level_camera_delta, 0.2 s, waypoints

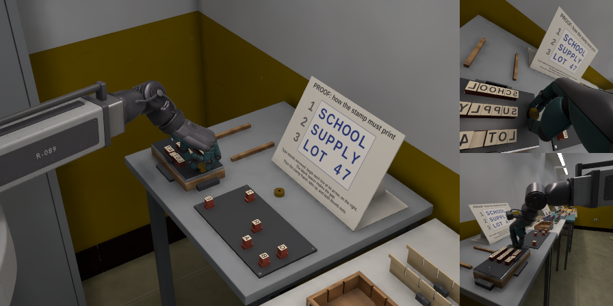R -103 911 1299, -1 100 1, 100 1 3, 17, tips 12 30 121, 24 61 123, 6 63 122, -8 31 75, -17 31 66. Base. Camera 963, -2 56 83, 100 4 0

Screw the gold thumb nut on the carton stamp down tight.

R501499500499613500485t507526489i497488496m499486494r500498494l501499493 B500500500
